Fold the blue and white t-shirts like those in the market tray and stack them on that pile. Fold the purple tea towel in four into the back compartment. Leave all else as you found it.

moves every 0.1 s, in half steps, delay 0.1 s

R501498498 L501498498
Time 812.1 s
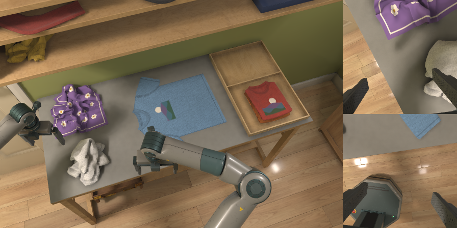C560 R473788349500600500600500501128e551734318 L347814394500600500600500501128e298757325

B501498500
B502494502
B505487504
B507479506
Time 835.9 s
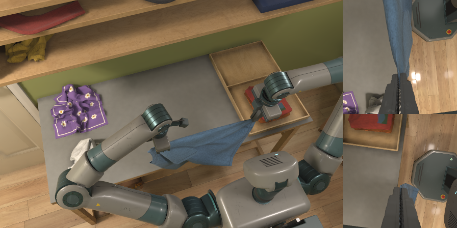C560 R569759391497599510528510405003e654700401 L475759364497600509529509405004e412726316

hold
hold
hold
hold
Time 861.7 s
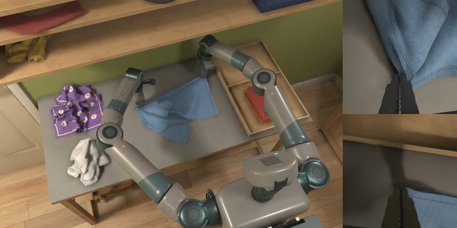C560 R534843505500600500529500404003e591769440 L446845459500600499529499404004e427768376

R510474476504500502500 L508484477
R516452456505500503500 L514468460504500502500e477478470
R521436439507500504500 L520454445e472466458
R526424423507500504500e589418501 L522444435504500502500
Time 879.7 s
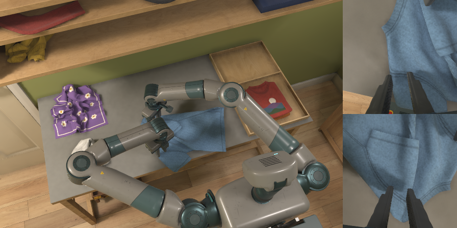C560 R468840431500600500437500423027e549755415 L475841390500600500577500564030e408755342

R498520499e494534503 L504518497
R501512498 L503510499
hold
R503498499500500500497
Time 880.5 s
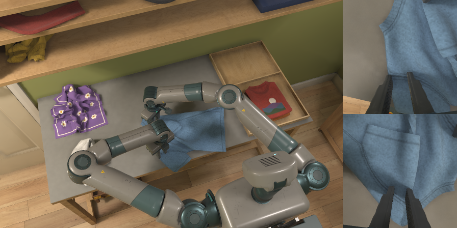C560 R467844431500600500437500423023e549758415 L475845390500600500577500564030e408756343

hold
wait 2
R504500497 L501500498
R504502497
R504504497 L503502499
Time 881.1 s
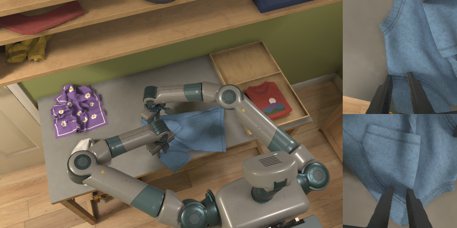C560 R467844431500600500437500423026e549758415 L475845390500600500577500564030e408756343

R503504499 L503504499
R503504499 L503504499
R503504499500500500495 L503504499500500500495
R503504499 L503504499
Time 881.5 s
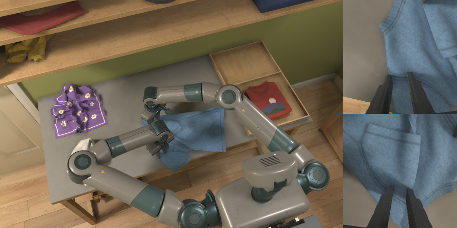C560 R467845431500600500437500423024e549759416 L475845390500600500577500564029e408757343

R503504499 L501504498500500500497
R501504498 L501502498
hold
hold
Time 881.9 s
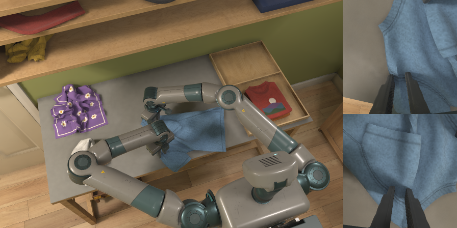C560 R467845431500600500437500423021e549759415 L475845390500600501577499564022e408757343

R503502499500500500497
R504502497500500500496
L501502498499500502503
R502502496499500502503
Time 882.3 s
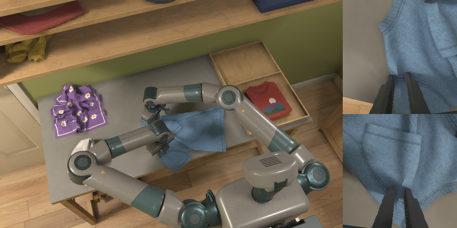C560 R467845432501600500437500423018e549759415 L475845390501600501577499564022e408757343

R501502498499500502497 L501502498500500500495
hold
R503502499500500500500
L501502498499500502497
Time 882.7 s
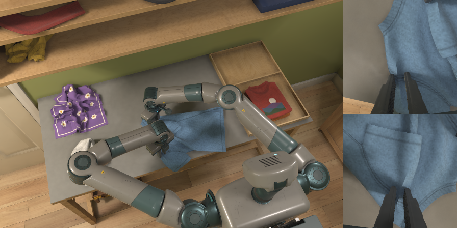C560 R467845431500600500437500423015e549759416 L475845390501600501577499564019e408757343

hold
hold
R504502497500500500495 L501502498500500500496
hold
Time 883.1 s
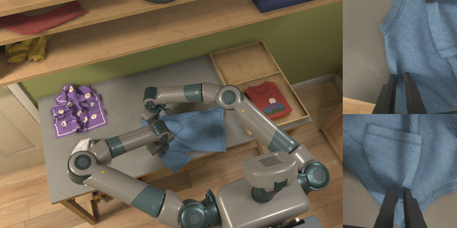C560 R467845431500600500436500423015e549759416 L475845390500600501577500564013e408757343

L501502498500500500497
R501502498
R501502498500500500497 L501502498499500502497
hold
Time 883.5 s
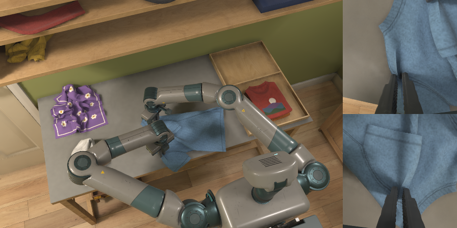C560 R467845432500600500436500423007e549759415 L475845390501600501577499564006e408757343

L501502498500500500495
R502502496499500502495
hold
hold
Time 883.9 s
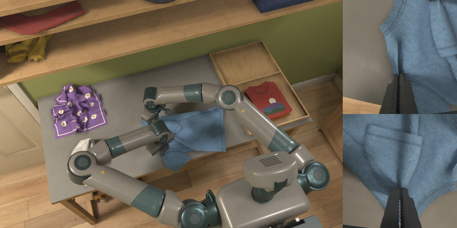C560 R467845431500600500436500423004e549759416 L475845390501600501577499564002e408757343

hold
hold
hold
hold
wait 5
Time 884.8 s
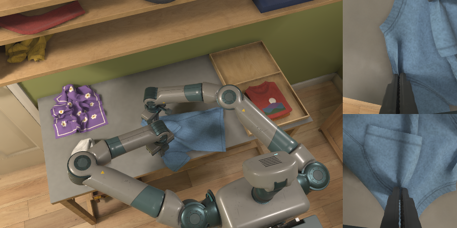C560 R467845431500600500436500423004e549759416 L475845390501600501577499564002e408757343

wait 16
R506494501500498500500 L502496496499502502500
R508486506502496501500 L503486495
R514472512505494503500 L504472493499506502500
R519458519506492505500 L505458491499506502500
R523448521508490506500 L504450488497508501500
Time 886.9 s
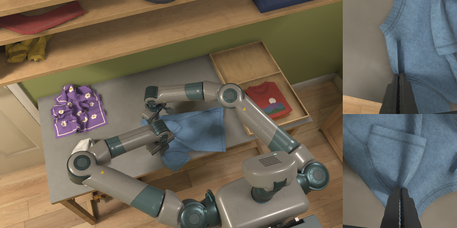C560 R468842433499600502438501421004e552756417 L475842390500600500578500562002e408755342

R524446524508490506500 L504448488499508502500
R524448524507490504500 L504448488498508499500
R522450523507490504500 L504450488500508500500
R518456518507492504500 L503456490
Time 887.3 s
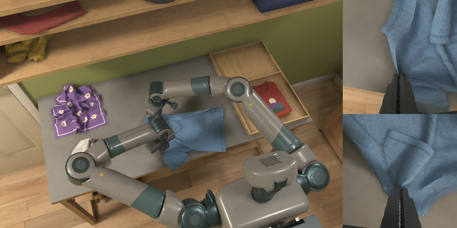C560 R472834437496600506443502418004e558749420 L475834388500600500581500559002e408752339

R515464515504494505500 L505466491499506502500
L504478493
R507488504
hold
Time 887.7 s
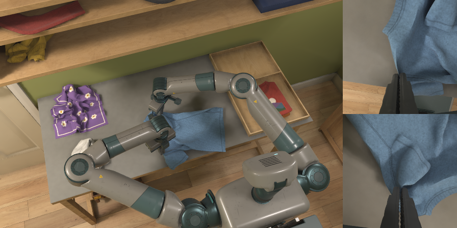C560 R474829439494600508445503417004e561746421 L476830387499600500582501557002e408750338

hold
L503498499
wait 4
L503500499
hold
hold
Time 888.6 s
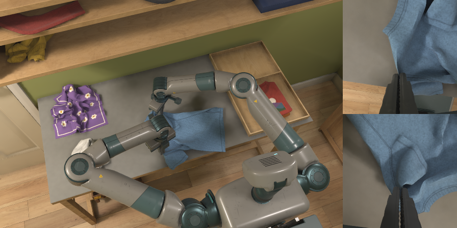C560 R474829439494600508445503417004e561746421 L476830387500600500582501557002e408750339

L503498499
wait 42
R503496499 L503496499
R513488500503498499500 L504488497500506500500e501492498
R527478500504494500500 L504476497500514500500e501486494
R548460503506490501500 L504458493500526500500
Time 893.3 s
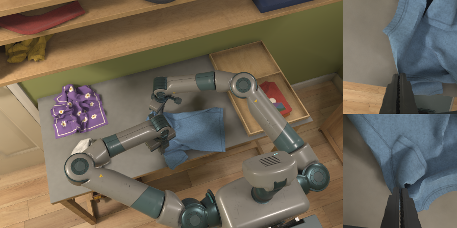C560 R475828439494599509446504416004e562744421 L476829387500600500584500554002e408749338

R565444500506486501500 L504444493500534500500
R577434499507484499500 L505432491500540500500
R579430496507484499500 L505428491500544500500
R579430491508482497500 L506428489500546500500
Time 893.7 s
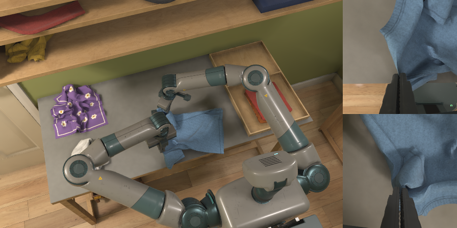C560 R486819440493599513453508412004e574734424 L476819386500600500593500536002e409745336

R576428488507482499500 L505428487500546500500
R575428485508482497500 L506428488499544502500
R574428484507484499500e571442494 L506426488500544500500e506472488
R570426482508482497500 L506426488499544502500
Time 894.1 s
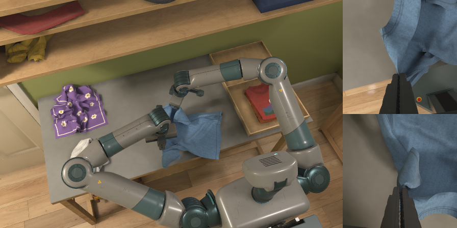C560 R497808437492598517462512408004e587724424 L477808384500600500599500512002e409741333

R569426480507482499500 L506426488500544500500
R567424476506482497500 L506426485501544503500
R567426471503482495500 L507424486503542504500
R565424466502480492500 L508422484504542505500
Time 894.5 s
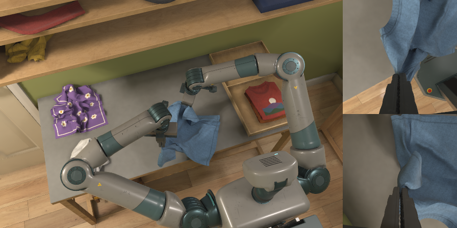C560 R508796434491598519471516406004e598716421 L477796382499600501599501487002e410737331

R563422461501480494500 L510422485504542505500
R563422456501480494500 L511422483504542505500
R564420454501480494500 L513422484504542505500e513470493
R562422449502480492500 L514422482504540505500e514468491
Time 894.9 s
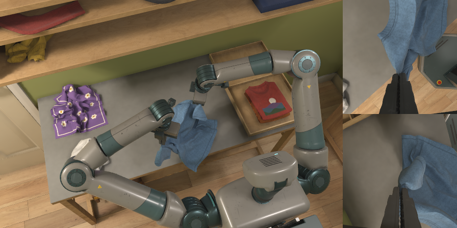C560 R518784427492598519483518403004e608709418 L479784380498600504593504464002e412733330

R562422446502480492500 L512422481504540505500e514470491
R559424443502480492500 L512422481504542505500e513474493
R557424442502480492500 L513424480504542505500e512476495
R555426441503480495500 L513426480504542505500e511478497
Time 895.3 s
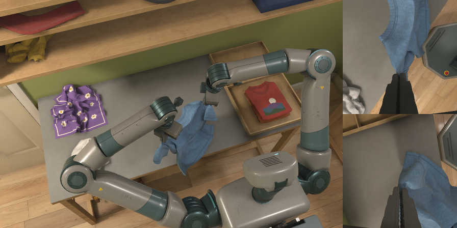C560 R527771419493598520494520402004e616703413 L480771377497600508583507444002e414728328

R554428440502480496500 L513428480504540505500e510478494
R553432437499480497500 L514430478505540503500
R550434434498480499500e548476473 L514432478506540501500
R549434431497480501500e548478473 L513434475506540501500
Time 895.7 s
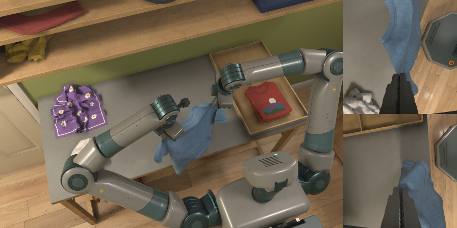C560 R535760409492598520506520402004e624699408 L482760374498599511568510427002e416724327

R548436430496480503500e548480473 L513436475507540499500
R548438426496480503500 L514438473508538502500
R549438424496480503500 L514438473508538502500
R548440421496480503500 L515440472508538502500
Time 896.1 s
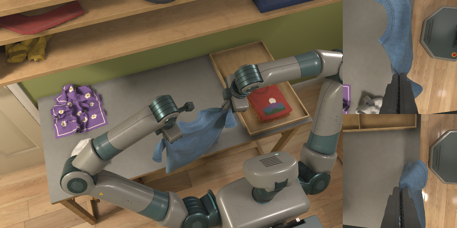C560 R542750397489598518516519403004e632695404 L484750370501599516550514415002e417722325

R545442422496482503500 L515442472507538499500
R536452431496484503500 L513452475505532498500
R528464447497488501500 L510462480504526500500
R518478466 L506478488
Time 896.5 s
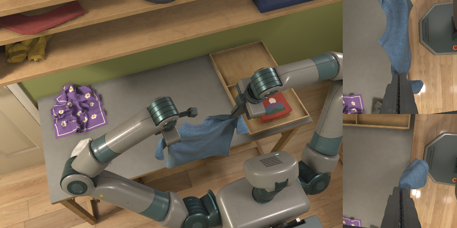C560 R548742386485598515525518405004e637693400 L485742366505598519533517407002e417721324

hold
hold
hold
hold
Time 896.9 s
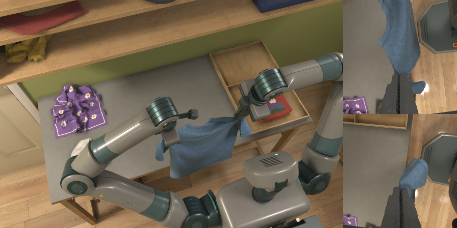C560 R549741384486598514526518405004e637693399 L485741365505598520530517406002e418721324

hold
hold
hold
hold
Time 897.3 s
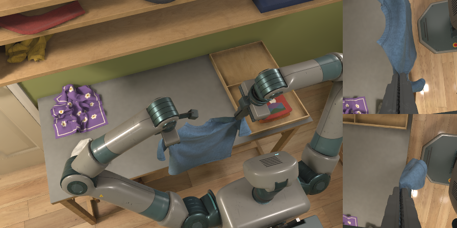C560 R549741384486598514526518405004e637693399 L485741365505598520530517406002e418721324

hold
hold
hold
hold
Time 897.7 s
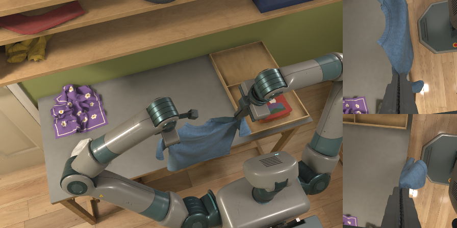C560 R549741384486598514526518405004e637693399 L485741365505598520530517406002e418721324

hold
hold
hold
hold
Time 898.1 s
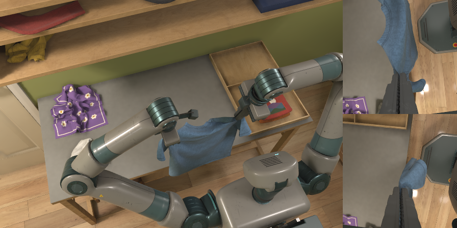C560 R549741384486598514526518405004e637693399 L485741365505598520530517406002e418721324

hold
hold
hold
hold
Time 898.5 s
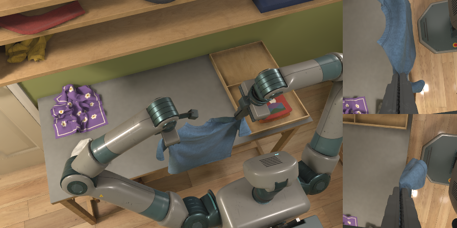C560 R549741384486598514526518405004e637693399 L485741365505598520530517406002e418721324

hold
hold
hold
hold
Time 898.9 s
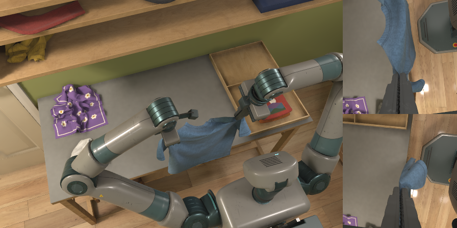C560 R549741384486598514526518405004e637693399 L485741365505598520530517406002e418721324

hold
hold
hold
hold
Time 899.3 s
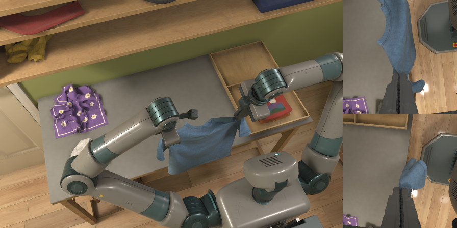C560 R549741384486598514526518405004e637693399 L485741365505598520530517406002e418721324

hold
hold
hold
hold
hold
